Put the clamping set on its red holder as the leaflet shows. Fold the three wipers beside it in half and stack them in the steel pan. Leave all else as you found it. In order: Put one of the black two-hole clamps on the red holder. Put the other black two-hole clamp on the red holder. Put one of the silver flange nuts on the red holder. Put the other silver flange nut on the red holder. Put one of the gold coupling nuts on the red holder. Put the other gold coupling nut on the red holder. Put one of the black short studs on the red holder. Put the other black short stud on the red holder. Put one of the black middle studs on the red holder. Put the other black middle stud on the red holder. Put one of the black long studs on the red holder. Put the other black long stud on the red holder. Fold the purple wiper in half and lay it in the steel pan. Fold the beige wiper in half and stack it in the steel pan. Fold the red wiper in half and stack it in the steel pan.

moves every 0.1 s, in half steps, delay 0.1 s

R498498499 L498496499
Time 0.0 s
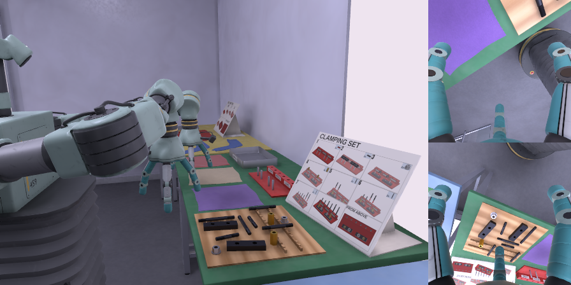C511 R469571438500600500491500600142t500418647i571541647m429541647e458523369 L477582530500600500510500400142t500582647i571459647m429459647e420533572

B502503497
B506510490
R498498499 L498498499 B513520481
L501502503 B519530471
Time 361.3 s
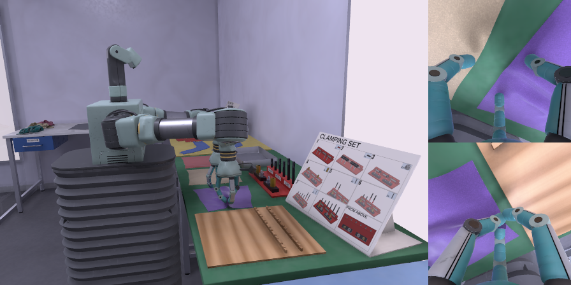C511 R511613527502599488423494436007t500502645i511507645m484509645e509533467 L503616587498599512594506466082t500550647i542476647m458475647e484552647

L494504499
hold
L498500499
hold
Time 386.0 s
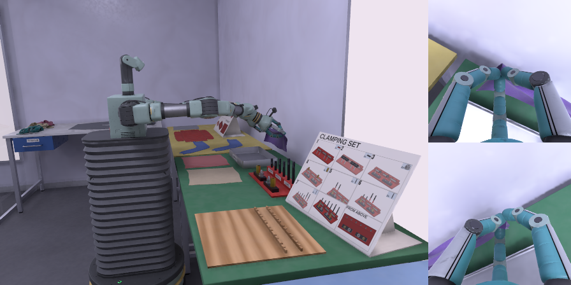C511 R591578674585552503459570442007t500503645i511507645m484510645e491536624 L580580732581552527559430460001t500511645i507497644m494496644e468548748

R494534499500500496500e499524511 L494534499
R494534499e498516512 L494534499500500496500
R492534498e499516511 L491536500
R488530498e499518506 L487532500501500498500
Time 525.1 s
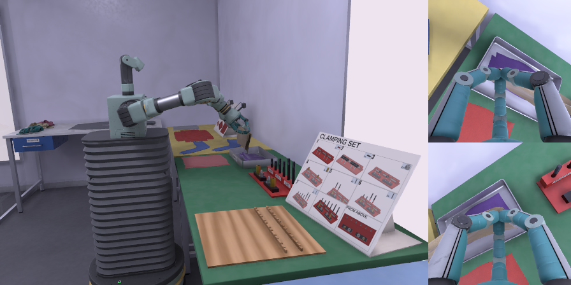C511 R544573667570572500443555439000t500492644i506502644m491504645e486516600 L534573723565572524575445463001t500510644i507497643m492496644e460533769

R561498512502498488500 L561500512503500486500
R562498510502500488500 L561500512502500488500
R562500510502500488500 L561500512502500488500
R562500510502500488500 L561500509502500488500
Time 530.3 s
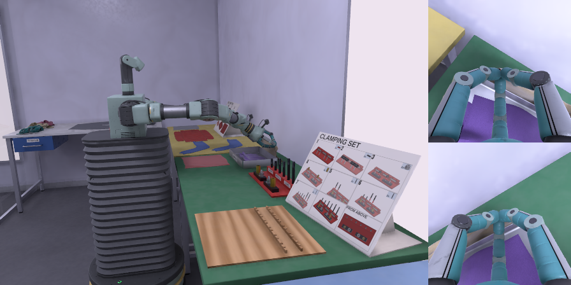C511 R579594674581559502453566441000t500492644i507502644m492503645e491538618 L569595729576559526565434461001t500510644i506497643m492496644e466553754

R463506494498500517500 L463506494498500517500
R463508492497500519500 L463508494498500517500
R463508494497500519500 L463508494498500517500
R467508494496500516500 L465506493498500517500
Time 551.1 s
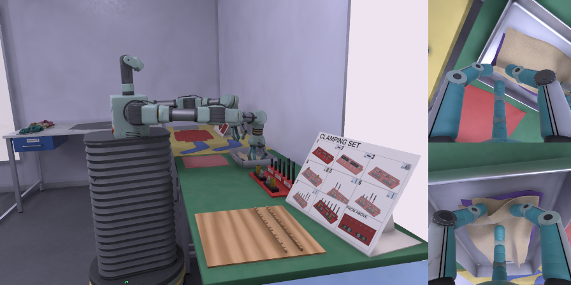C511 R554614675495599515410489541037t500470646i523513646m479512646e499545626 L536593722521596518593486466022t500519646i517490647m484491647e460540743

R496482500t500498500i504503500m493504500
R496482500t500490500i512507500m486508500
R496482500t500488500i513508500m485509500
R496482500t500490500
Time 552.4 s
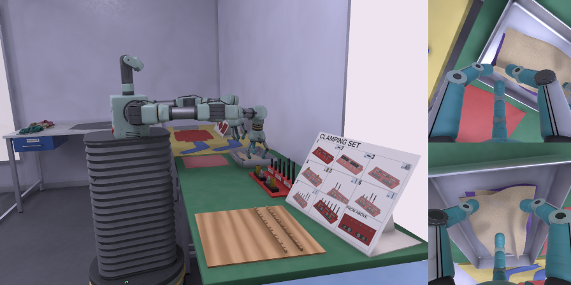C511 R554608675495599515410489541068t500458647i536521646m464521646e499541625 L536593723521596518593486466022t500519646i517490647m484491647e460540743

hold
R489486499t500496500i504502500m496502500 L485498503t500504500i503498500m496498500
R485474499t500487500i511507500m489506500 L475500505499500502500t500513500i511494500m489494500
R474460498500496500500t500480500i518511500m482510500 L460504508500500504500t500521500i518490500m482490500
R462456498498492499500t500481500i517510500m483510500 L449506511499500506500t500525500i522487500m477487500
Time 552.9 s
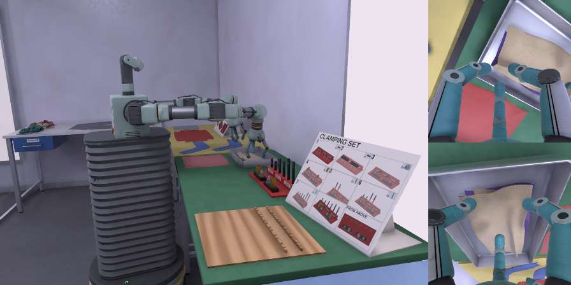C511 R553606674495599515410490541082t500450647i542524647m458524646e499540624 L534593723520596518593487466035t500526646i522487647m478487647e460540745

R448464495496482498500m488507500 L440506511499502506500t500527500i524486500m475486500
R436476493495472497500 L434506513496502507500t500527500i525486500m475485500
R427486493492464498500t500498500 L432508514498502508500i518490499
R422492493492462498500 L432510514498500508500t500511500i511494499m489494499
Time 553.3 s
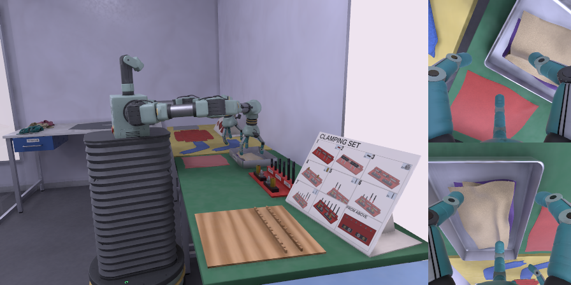C511 R545601673495599512405492531114t500435647i556533647m443533647e499535616 L525594724517597517593490465100t500559647i550471648m450471647e457541754

R420494494492460498500 L432510514498500508500
R421496492492460498500 L432508514498500508500
R422494493492460498500 L432508514497500510500
R422496493491460500500 L432508514498500508500
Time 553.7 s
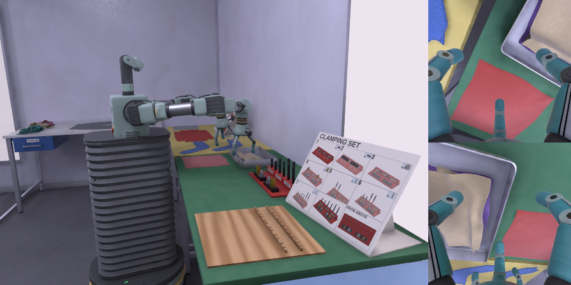C511 R532600672495600506400494508115t500434647i556533647m443533647e498532609 L513597727513598516594493465115t500566647i557467647m443467646e453541763

R423498491492462498500 L434508513498500508500
R423500491492462498500 L433508512498502508500
R422502493492464498500 L434508513498502508500
R422506493492466498500 L432508514498502508500
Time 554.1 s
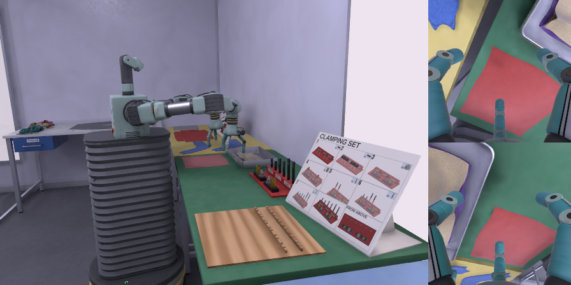C511 R519600670496600500401496485115t500434647i556533647m443533647e497529605 L502599729509599515594497465115t500566647i557467647m443467646e449541771

R422508493492468498500 L433508512498500508500
R423510491494468499500 L432510514498500508500
R423512491494468499500 L433510512498500508500
R423512491494468499500 L434510513498500508500
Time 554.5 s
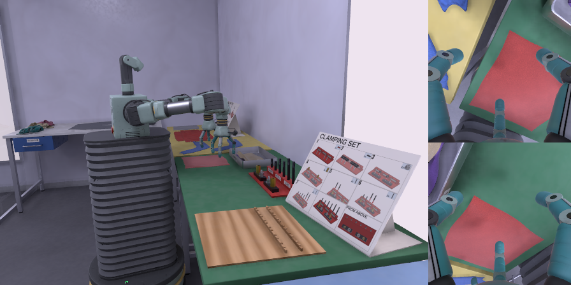C511 R506602669497600495406496467115t500434647i556533647m443533647e497528604 L491600731504599514593501464115t500566647i557467647m443467646e445540777

R425512492494470499500 L434510513498500508500
R425512492494470499500 L435514511498500508500
R425514492492470498500e503494520 L438524510499502506500
R425516492492470498500 L443532509499502506500
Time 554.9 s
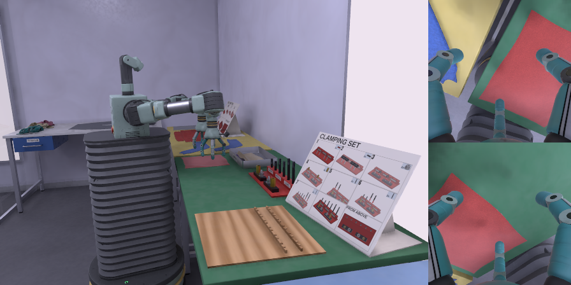C511 R495604667500600492412496452115t500434647i556533647m443533647e497528604 L481602732501599513593504464115t500566647i557467647m443467646e441540783

R438522493494478499500 L454536505
R454530494497486501500 L464536504
R471530496 L474530502
R481526497 L481522501
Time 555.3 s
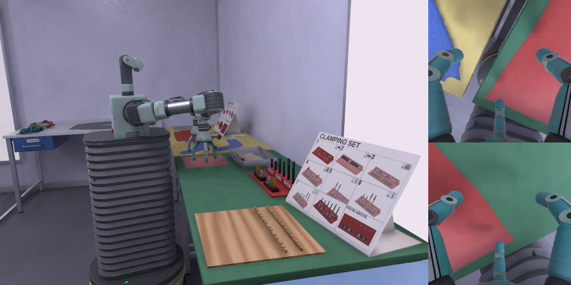C511 R484609666502599488420494440115t500434647i556533647m443533647e497528607 L472609734498599512593506463115t500566647i557467647m443467646e437544786

hold
hold
R497500501
hold
hold
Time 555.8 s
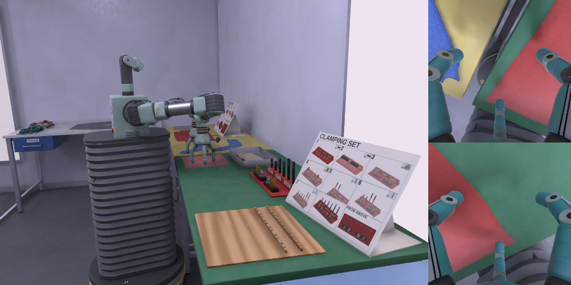C511 R483612666502599488421494439115t500434647i556533647m443533647e498531608 L470612734498599512593506463115t500566647i557467647m443467646e436546787

hold
hold
hold
R498498499
R501498498
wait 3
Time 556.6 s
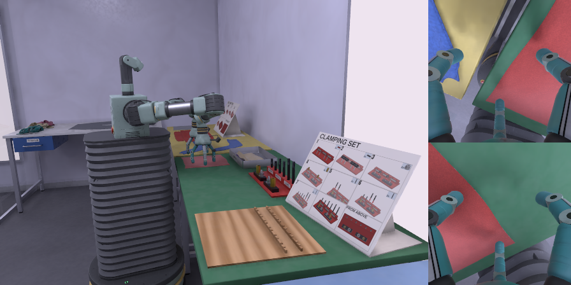C511 R483612665501599488421494439115t500434647i556533647m443533647e498531608 L470612734498599512593506463115t500566647i557467647m443467646e436546787

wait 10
R496506498 L498506499
R496514498 L498514499
R494522499 L498522499
R496522500 L498522499
R496516500 L498518499
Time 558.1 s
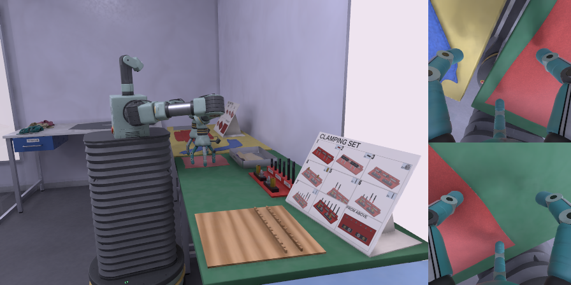C511 R483614665501599488421494439115t500434647i556533647m443533647e498532608 L470614734498599512593506463115t500566647i557467647m443467646e436548787

R498510499 L498510499
R498506499 L498506499
R498504499 L498504499
R497504501 L498504499
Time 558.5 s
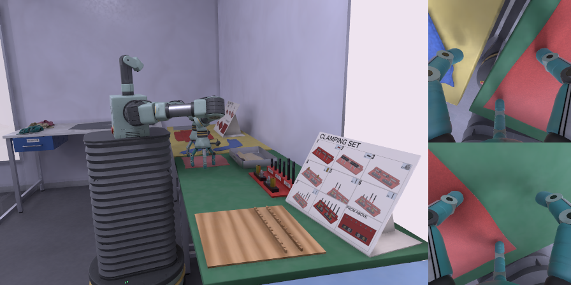C511 R482617665501599488421494439115t500434647i556533647m443533647e498534608 L470616734498599512593506463115t500566647i557467647m443467646e436550787

R497504501 L497504501
hold
R498504499
hold
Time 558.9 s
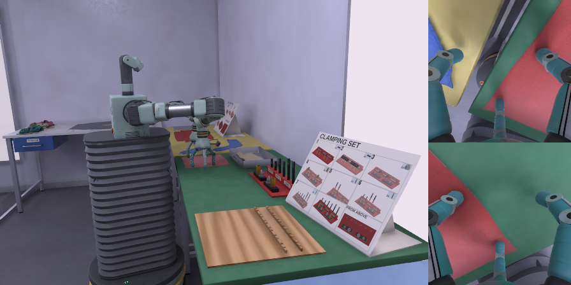C511 R482617665501599489421494439115t500434647i556533647m444533646e498535608 L470617734498599512593506463115t500566647i557467647m443467646e436551787

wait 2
Lm501499501
Rm499499501
hold
Lt500499499m501499500
Rm498499501 L498502499
R498502499497500501500 L498502499502500501500
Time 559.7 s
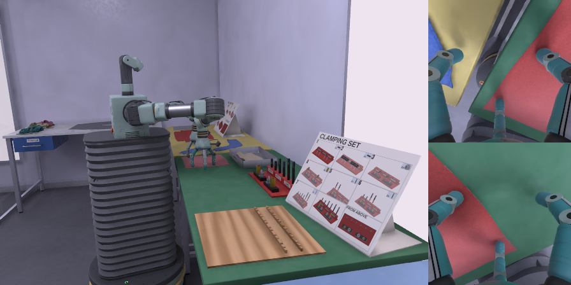C511 R483617665501599489421494439115t500434647i556533647m443533647e498535608 L471617734498599512593506464115t500566646i557467647m443467647e436551787

Rt500499499m498499500
R498502499497500501500 L497502501t500500501
Rt500499500 L497502501500500500500
hold
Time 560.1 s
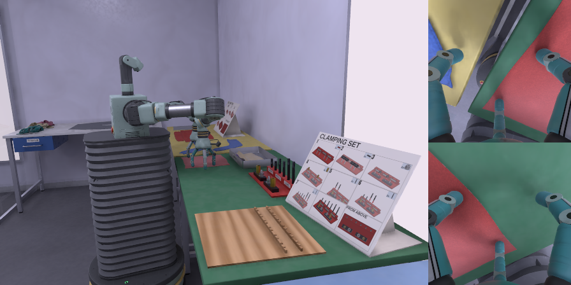C511 R483617665500599489421493439115t500434646i556533647m443533647e498535608 L471617734498599512593506464115t500565646i557467647m443467647e436551787

hold
L497502501t500501500
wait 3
Lm500501500
Rt500502500i499499500m500499499 Lt500499500i498501500m502502500
R496502500t500505501i494496501m505497501 L496502500t500495501i494504501m507504501
R493502501t500512501i486492501m513492501 L494502499t500488501i486508501m515509501
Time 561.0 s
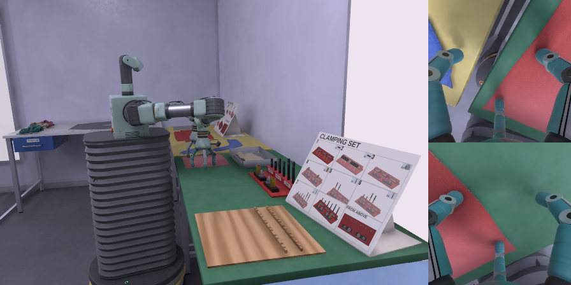C511 R483617665500599488421493439115t500434646i556532647m443533647e498535608 L471617734498599511593506464114t500566646i556468647m443467646e436551787

R490502502t500518501i479488500m521488501 L490502497t500482500i479512500m522513500
R488502501t500518500i482489499m521488500 L488502496t500482500i482510499m521513500
R488504501t500516499i486492498m520489498 L488504496t500483499i486508498m518510498
R489504499t500511499m515492498 L490504497t500488499
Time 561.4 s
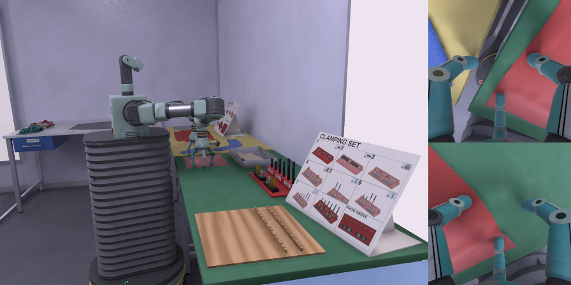C511 R481617666500599489421493439079t500448647i536521647m457524647e498535609 L469617733498599511593506464078t500551647i536479647m457477647e436551787

R489504499t500506499i499500499m505498499 L492504498t500495499i499500499m507502499
R487502500t500502500i506504501m495503501 L488502496t500498500i504497500m498498500
R485502499t500495500i514508501m487507501 L487502495501500503500t500507500i514492501m487493501
R485502499t500502501i507504501m494503501 L485502494t500499500i507496501m494497501
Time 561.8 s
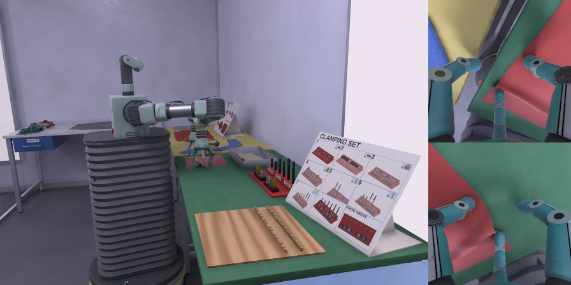C511 R481617666501599489421494440069t500451646i533519646m466520646e498535610 L469618733498599512593506464067t500547646i533481646m466480646e436551787

R486502502t500498500i508504500m490506500 L486502493t500504500i508495500m490495500
R487502502t500501500i502501500m493504500 L488502493t500501501i502499500m494496501
R486502502t500502500m492505500 L488502493m493496501
R486502502 L488502493m494497501
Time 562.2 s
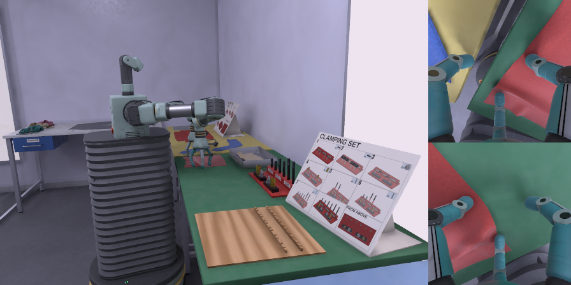C511 R479617667501599488420493440084t500448647i543525647m458524646e498535610 L468617732498599512593506464082t500551647i543475646m459476646e436551787

Lm495497500
Rt500501500m497502500 L489504494t500499500m495497500
Rt500504500i495497500m505497500 Lt500498500
Rt500508499i490494499m510494499 Li497502500m502501500
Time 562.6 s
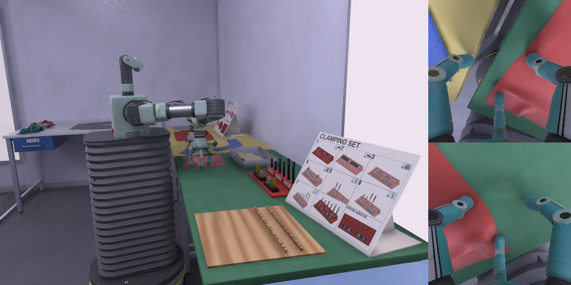C511 R478617667501599488420493440085t500449647i543525647m456526646e499536611 L467617731498599512593506464085t500552647i543475647m457475646e436551787

Rt500510499i488493498m512493499 Lt500494499i493504499m508505499
Ri492496499 Lt500490499i488507499m512507499
Rt500508500
Rt500501501i506504501m495503501 Li495503500
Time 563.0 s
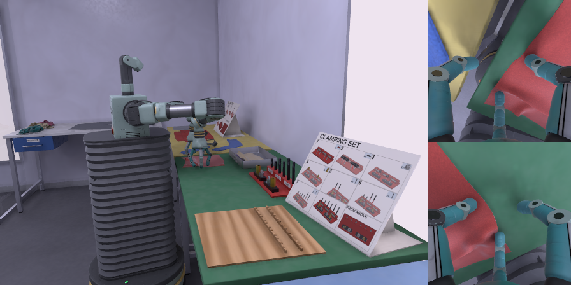C511 R478618667501599488421493439064t500455646i532519645m467519645e499536611 L467618731498599512593506464071t500548646i535480646m464479646e436551786

Rt500495501i511506501m490506501 Lt500493500i498501500
Rt500493500
Rt500493500
Rt500493500 Lm500500501
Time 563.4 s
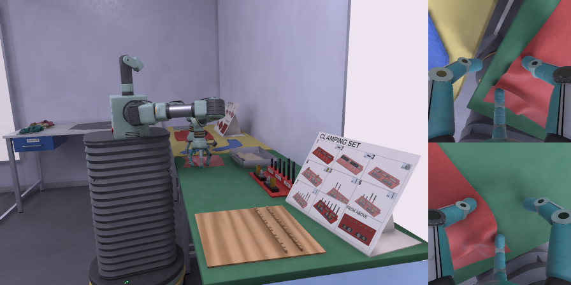C511 R478617667501599488421493439078t500453646i541524647m459524646e499536611 L467618731498599512593506464062t500544646i532481646m469482646e437551786

Rm498501500 Li501500501
Rm498501500 Lm499500501
Rt500494500
Rt500500501i498499500m502498500
R496502503t500507500i490494499m510494499
R495502502t500514498i483490497m517490497
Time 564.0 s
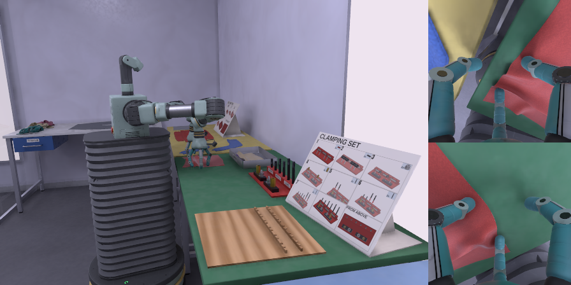C511 R478617667500599488421493439080t500452646i542524646m458524646e499536611 L467618731498599512593506464063t500544646i533481647m468482646e437551786

R490502502t500517497i480489496m520488496 Li500499500m499499500
R488502501t500518497i483490496m517490496 Lt500497500
R488500501t500512498i490494498m510494498
R490500502t500507499i496497499 Li501500500
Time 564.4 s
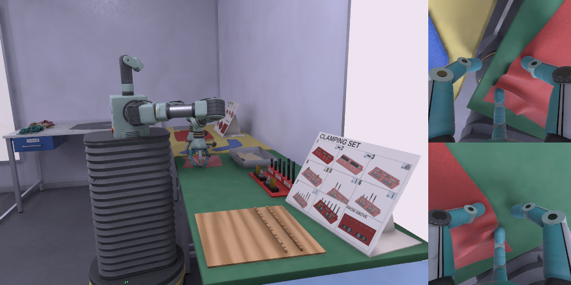C511 R477618667500599488421493439037t500469644i521512643m479512642e499536612 L467618731498599511593506464063t500544646i533481647m468481646e437551786

R490498502t500499501i504502502m496502502 Lm499500500
R492498503t500492503i511507504m489507504
Rt500490503i513508504m486508504
Rt500490503
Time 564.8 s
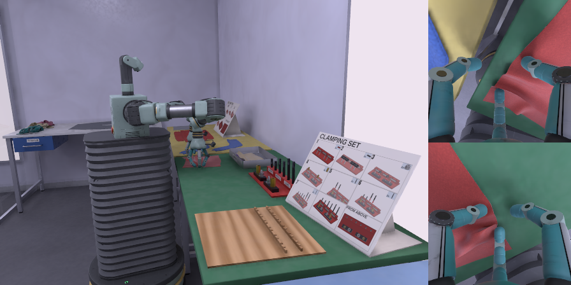C511 R476618667500599488421493440038t500471644i523513644m478513644e499536613 L467617731498599512593506464064t500544647i533481647m468481646e437551786

Rt500490502
Rt500490502m495503501
Rt500490502
Rt500490502m496502501
Rt500490502
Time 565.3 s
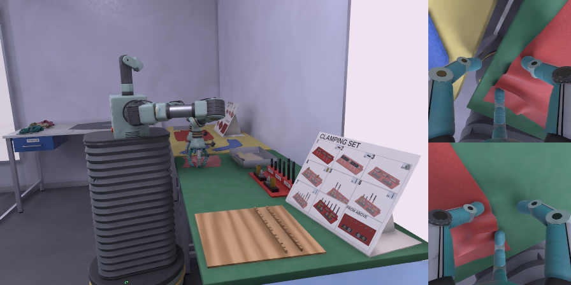C511 R475618667500599488421493440056t500465646i532519646m468518646e499536613 L467617731498599512593506464064t500544647i533481647m468481646e437551786

Rt500490502
Rt500490502m497502501
Rt500490502
Rt500490502
R501500503499500502500t500490502 L495500502
R501496503500500504500 L495494502501500507500
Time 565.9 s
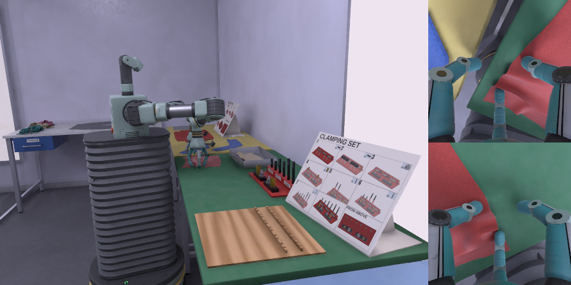C511 R475617667500599488421493440059t500463646i532519646m467519647e499536613 L467617731498599512593506464064t500544647i533481647m468481646e437551786

R503490504499500506500t500490501 L496488500
R504486502500500509500t500491501m501499500 L498482499500500509500
R502484501498500508500 L500480500499500506500t500506500i508495500m491495500
R500482500498500508500t500505499m502499499 L500480500499500506500t500508500i509494500m490494500
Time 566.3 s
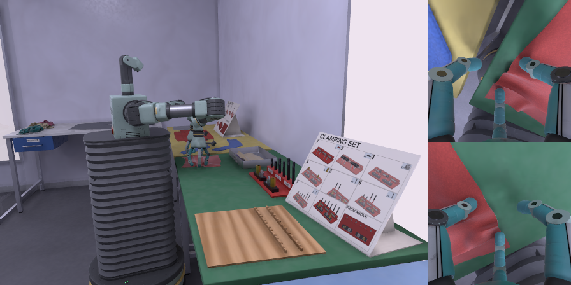C511 R476616668496599487421489440067t500454648i532519646m465520647e499536612 L466616731494599512593510464062t500541647i534481647m467481646e437549786

R500484500i499499500m503498499 L499482497500500504500t500503500i504497500m495497500
R502488501t500506499 L502488496
R504492502501498498500t500506499i496498500m504498500 L505492496500500500500t500495500i496503500m504502500
R504494502502498496500t500505500i497498500 L505496496501500498500t500495500i496503500m504502500
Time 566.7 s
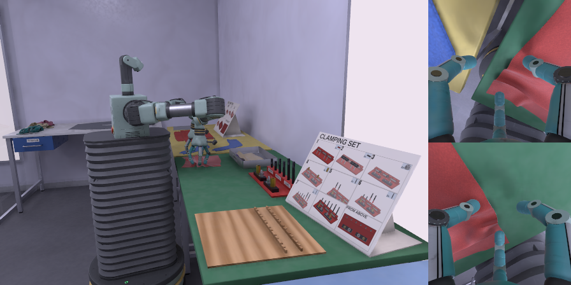C511 R476614668494599487421487440060t500459647i532518646m468518646e499534612 L467614731492599511593512464075t500546647i539477647m460477646e438547785

R503494504501498494500t500505500i496498500m504498500 L505496494500500496500t500493500i496503500m505503500
Rt500505500i497498500m503498500 L505496494i495503500
R503496504501500494500t500505500i496498500m504497500 L505494494500500496500t500489500i490506500m510506500
R504496502501498494500t500505500m504498500 L505494496500500496500t500497499i495503499m505503499
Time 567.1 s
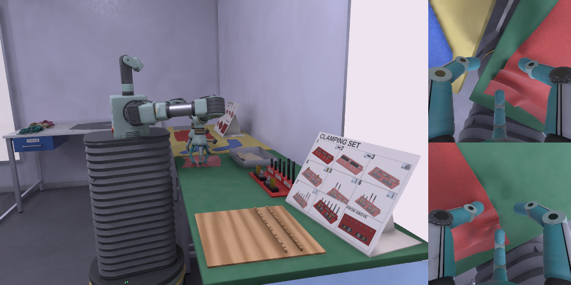C511 R477613668496599487422489439050t500466647i528516646m472516646e499534612 L468613730493599511593510464063t500539647i534480647m465480646e439547785

R504496502502498492500t500505500i496498500m504498500 L505494496501500494500t500498500i498501500m502501500
R504494502502498492500t500505500i496498500m504498500 L505496496502500492500t500495500i495503500m504502500
Rt500501500i499499500m501499500 L505496496t500493500i496502500
R499496502500500496500t500505498i494497498m506496498 Lt500495500
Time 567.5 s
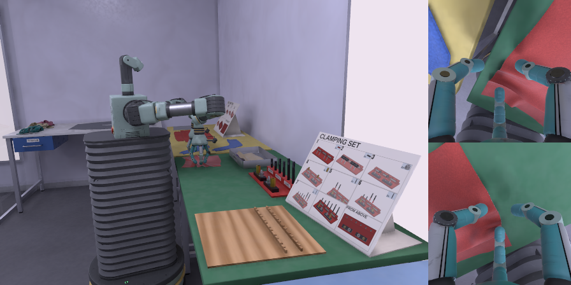C511 R478613669501599488422493438039t500472647i523514646m477514646e499533613 L469613729497599512593507464050t500533647i528484647m471483646e439546784

Rt500502500i499499500m501499500 Lt500495500i495503500m504502500
Rt500505499i495497498m506497498 L498498499m504502500
Rt500508498i490494496m510494496 Lm504502500
Rt500499501i502501501m498501501 Lt500496499i494503498m506504499
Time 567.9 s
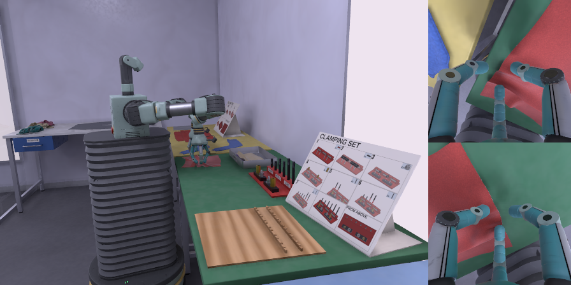C511 R478613669502599488422494438031t500475646i520512645m480511645e499532613 L470613729498599512593506464038t500526646i523487647m476486646e439546784

Rt500497501 Lt500499500i499500500m501501500
Ri507504503
Lt500502501i502499501
hold
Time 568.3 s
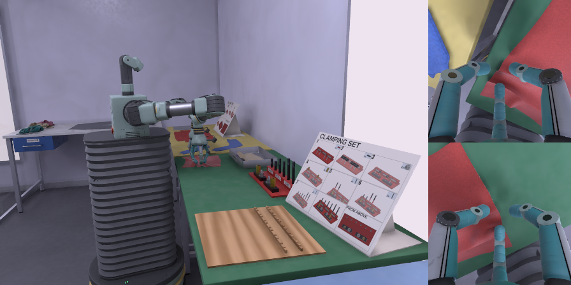C511 R478613669502599488422494438035t500474646i522513646m478513647e499532613 L470613729498599512593507464034t500525646i521487647m478487646e439546784

Lt500501500
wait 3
R498496499501500494500 L497498501500500491500
R496494498501500485500 L496496500502500483500
R494492499502500479500 L494494499502500479500
R491492500503500477500 L494492499503500477500
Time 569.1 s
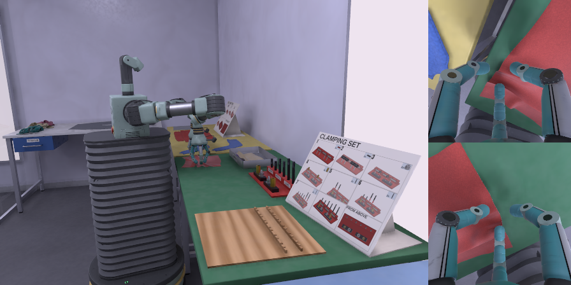C511 R478613669505599488422497438036t500474646i522513646m478513647e499532614 L470613729502599513593503464035t500526646i522487647m478487646e439547785

R493492501504500475500 L494492499503500477500
R494494499503500477500 L494492499503500477500
R496494498 L496494498502500483500
hold
